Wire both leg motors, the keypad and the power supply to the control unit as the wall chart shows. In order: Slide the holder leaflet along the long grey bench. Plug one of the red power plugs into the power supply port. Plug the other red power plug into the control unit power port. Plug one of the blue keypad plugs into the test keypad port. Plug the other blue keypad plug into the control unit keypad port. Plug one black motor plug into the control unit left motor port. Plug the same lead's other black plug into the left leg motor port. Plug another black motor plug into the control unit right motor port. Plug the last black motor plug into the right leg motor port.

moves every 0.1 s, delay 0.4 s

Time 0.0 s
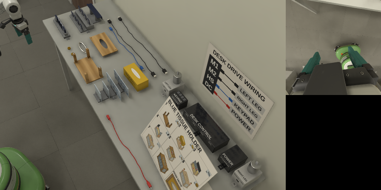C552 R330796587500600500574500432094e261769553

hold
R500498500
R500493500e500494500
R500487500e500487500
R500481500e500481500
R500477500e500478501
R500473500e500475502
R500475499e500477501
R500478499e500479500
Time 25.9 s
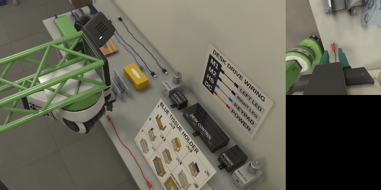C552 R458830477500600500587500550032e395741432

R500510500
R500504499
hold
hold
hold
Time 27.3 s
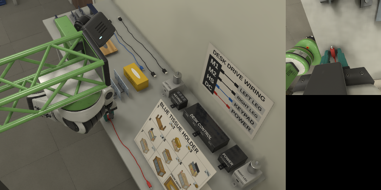C552 R459842475500600500586500551019e399747431

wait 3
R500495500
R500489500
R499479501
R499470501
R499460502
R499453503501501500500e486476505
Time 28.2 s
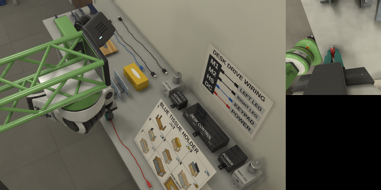C552 R459840476500600500586500551012e399746431

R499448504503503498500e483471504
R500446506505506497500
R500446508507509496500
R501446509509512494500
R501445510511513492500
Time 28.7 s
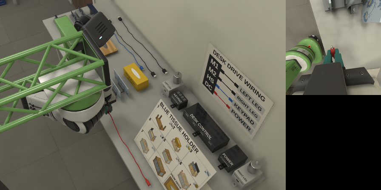C552 R458821477500600501587499550012e392735432

R502445510511514491500e480474485
R504446511510516492500e484474489
R506448511509518493500e489475494
R512451513508520496500
R519453514507522500500
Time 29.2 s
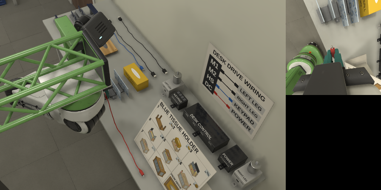C552 R459792481513598516593483531012e381721427

R526456516507525504500
R530459518507526506500
R532460519508527506500e520469535
R532460519509527505500
R534462518509527504500
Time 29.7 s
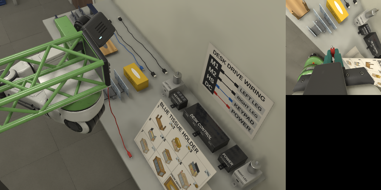C552 R467764489526594523596476488012e381708432

R537465516508527503500
R541471511507528502500e526486527
R545478505505528500500e529491526
R550487499503529499500
R553493494502531499500
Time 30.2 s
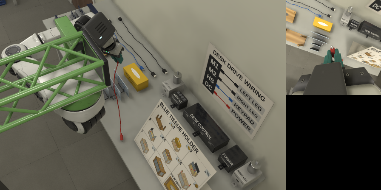C552 R482745497528593523582489444012e393694449

R555496492501531499500e543515527
R555496491500531499500e551529526
R555497491499531499500e555533523
R554498490499531499500e560525520
R552499489500531500500e558513516
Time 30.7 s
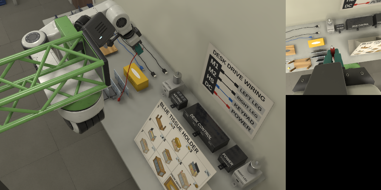C552 R508737498538592511542494409012e412695463

R550499486500531501500e558501513
R543503480499531504500e557493510
R535509473499531507500e554492506
R527515464500531511500e553496502
R521519458502531514500
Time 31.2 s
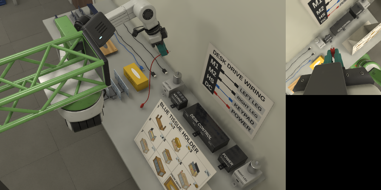C552 R536736493538592487486492401012e443705474

R517521456504530516500
R515521457505528516500
R516524459506521513500
R517528461506514510500e537496491
R517533463505504505500e529498492
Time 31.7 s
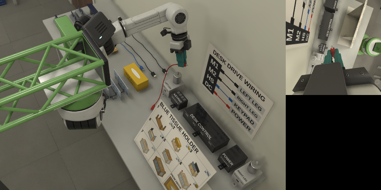C552 R553744473504596473433482428012e471702474

R518535466505495501500e519506493
R519539467504488498500
R519540468504485497500
R519540468504484497500
R519540469504484497500
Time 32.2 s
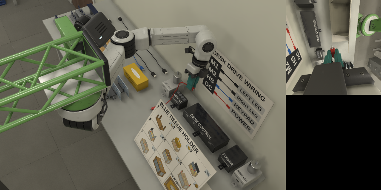C552 R561758455484597483423477441012e489702470

R519541469504484497500
R517538471504485497500
R511524482503491498500
hold
hold
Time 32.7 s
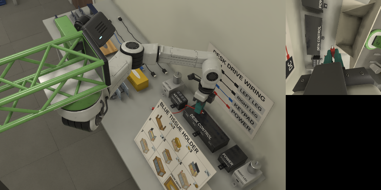C552 R571779438492599487441485421012e497716464

hold
R500499499
R501503496500498500500
R508518486502493499500
R515533475503487499500
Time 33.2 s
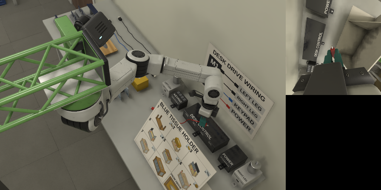C552 R575788432496599490450489414012e499719462

R518540469505484499500
R518540469505484499500
R517539470505483499500
R517538472504480499500e522517473
R517535474503476499500e520515473
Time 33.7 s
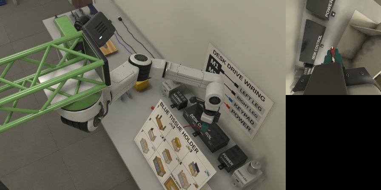C552 R579797424497600492462492408012e505726455

R516532475502473499500
R515529477501470499500
R514528479501469499500
R513526483501472499500
R512524486500477499500
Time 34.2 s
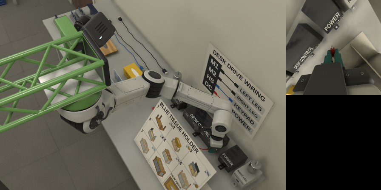C552 R588817410500600499498499400012e517735441

R510520492500484499500
R508516496500490499500
R505510499
R503505501
R501502501
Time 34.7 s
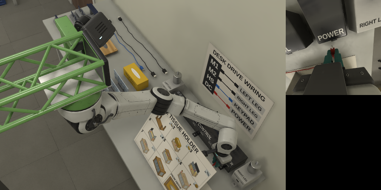C552 R596832400501600500547500412012e523742426

hold
hold
hold
R501500500
R502500500
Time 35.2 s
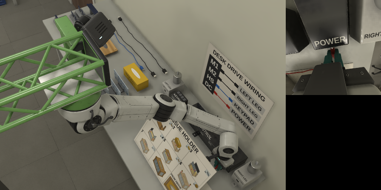C552 R597835400501600500550500413012e524743423

R503499501
R504499502
R505499503
R506499503
R506499503
R507499503
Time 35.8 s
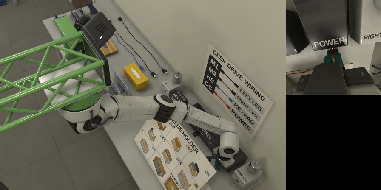C552 R598835400501600500550500413012e525743422

R508499504
R509499504
R509499504
R510499505
R508499504
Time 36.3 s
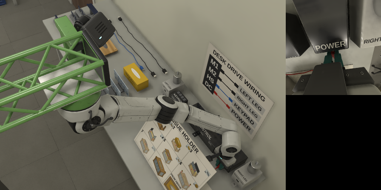C552 R600836401500600500550500414012e527742420

R510499505
R501500500500500499500
R501500499501500498500
hold
hold
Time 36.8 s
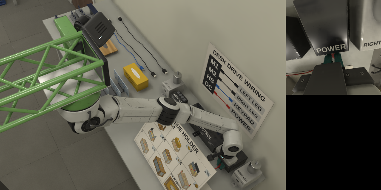C552 R601836402499600500550501413012e529742418

hold
hold
R501499498500500498500
R500499498
R499499498
hold
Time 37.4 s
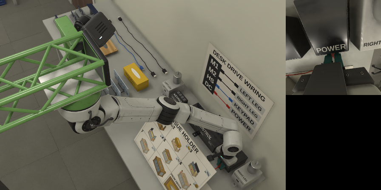C552 R601836402499600501550501414012e528742419

hold
R500499500500500500500
hold
hold
hold
hold
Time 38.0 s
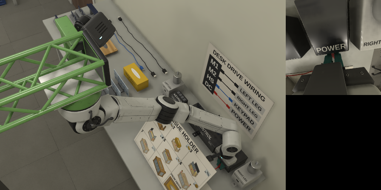C552 R601836402501600501550500414012e527743420

R500499500500500500512
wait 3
R499500500
hold
R499498499
R499494498
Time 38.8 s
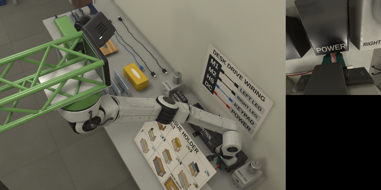C552 R601835402501600501550500414024e527742420

R497488498
R495482501500499500500
R490478506500496500507
R484478513500492500500
R477481521501488501500
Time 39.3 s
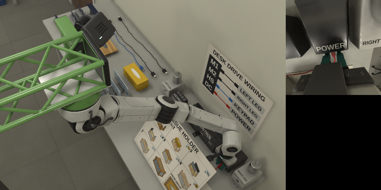C552 R600834402501600501550500414024e526742422

R472486528501484501500e474499532
R470490534501482501500e470500532
R469493538500481502500e468502528
R470496540500480502500e469503524
R472498541500480502500e470502521
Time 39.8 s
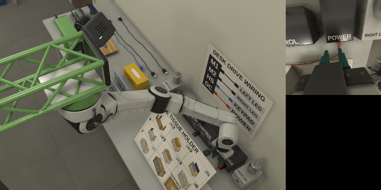C552 R592824408501600502562501421031e516741437

R474500542501481502500e471502518
R474500543501481502500e472501516
R474500543500480502500e473501514
R475499544500480502500e474500513
R475500543500481502500e475500511
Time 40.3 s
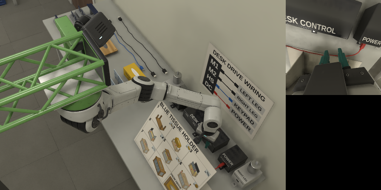C552 R577821429498600502585503448031e499742450

R474500543501481501500e476500510
R474499542501481501500e476499509
R472499540500480502500e477499508
R469500537500480502500e476500507
R465500532500481502500e471502506
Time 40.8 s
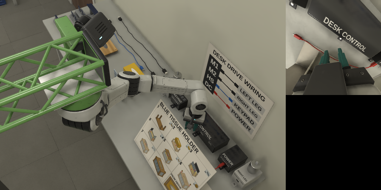C552 R564821452494600501598506481031e485742456

R464499525500482501500e469503505
R465499519500484501500e469503503
R470500514500487501500e474503501
R479500508499491501500e482502500
R487500504499495501500
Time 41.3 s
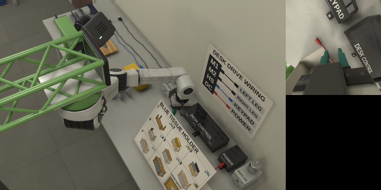C552 R547821471491600499598509517031e471743460

hold
R499500501500499500500
hold
hold
hold
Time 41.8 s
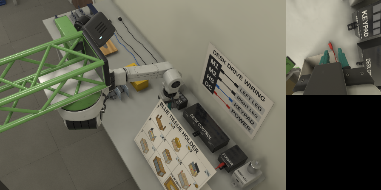C552 R535821476491599496594510534031e462744460

hold
hold
R499500500
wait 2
R500499500
hold
R500500500
R499504498500498501500
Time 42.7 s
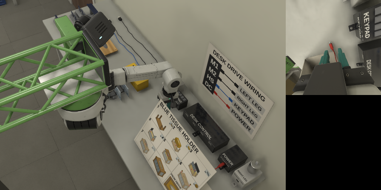C552 R535821477491600496593510534031e462744460

R497508495500496502500
R495516491499492503500
R494523488498489504500
R494528489498490503500
R495529492499492502500
R497526495
R499521498e508505496
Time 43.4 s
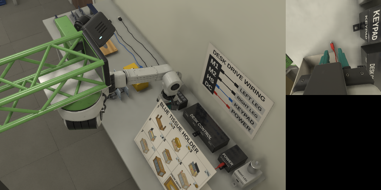C552 R534828473487599494589514544031e464748457

R500514500500500500500
R500508501
hold
hold
R500500500
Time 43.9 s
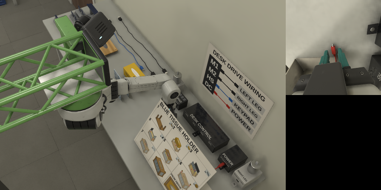C552 R532840471486599492585517550031e467752454

R500500500
hold
R500499500500500500469
hold
hold
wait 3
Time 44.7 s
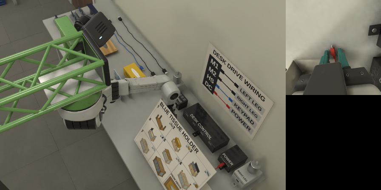C552 R532841471486599491585517550031e467752453

hold
hold
hold
hold
R500496500
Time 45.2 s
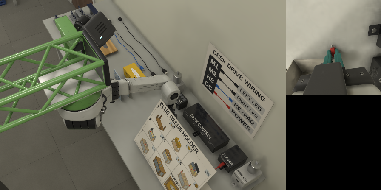C552 R532841471486599491585517550012e467752453

R501492499
R505486498500503500500
R511482496501508500500
R521480493501514499500
R529481489501520498500
R537483486501526497500
R542487482501530497500e532487502
R541490478500531497500e533488500
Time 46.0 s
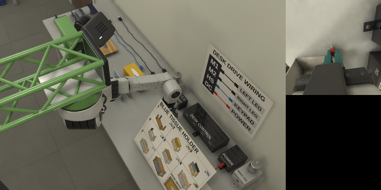C552 R536835470486599494589516543012e469750455

R538492473500532496500e528492497
R534495466500532496500e523495495
R530498461500532496500
R527500458499531497500
R526500457498531497500
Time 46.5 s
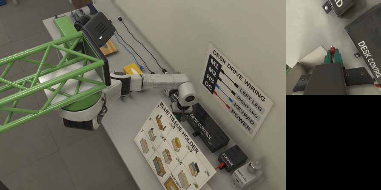C552 R555828461489599501599511495012e484744456

R527503457498531497500e524499488
R526506459498530497500e525499486
R524509465498527497500e524501484
R520512473498521498500e520503484
R515512483498514499500
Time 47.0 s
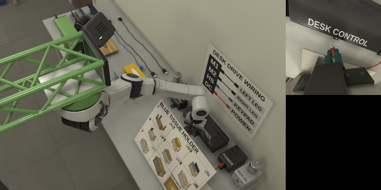C552 R571827440497600504580505441012e496744450

R511511491499509499500
R507509497
R503506499
R501502500
R500500501
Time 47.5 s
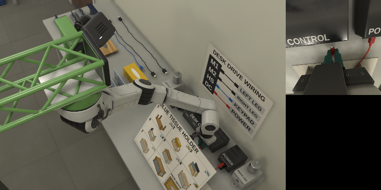C552 R582833425501600501552500414012e506745443

hold
hold
R501500500
R502500501
R503499501
R504499502
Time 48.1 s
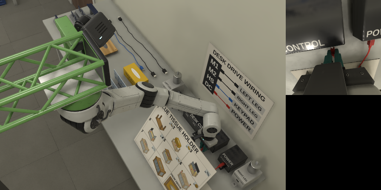C552 R583835425501600501550500413012e507745442

R505499503
R505500503
R506500503
R507500503
R507500504
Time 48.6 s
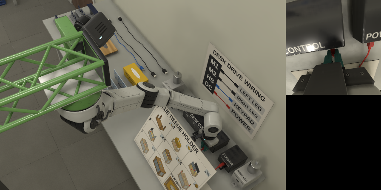C552 R585835426501600500550500413012e508745441

R508500504
R508500505
R509501505
R508500504
R509501505
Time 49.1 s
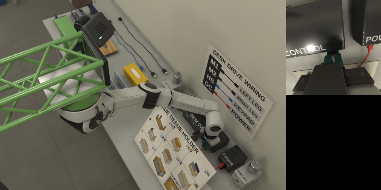C552 R586835427500600500550500413012e511744439

R501500500501500498500
R501500500501500498500
hold
R501500500
hold
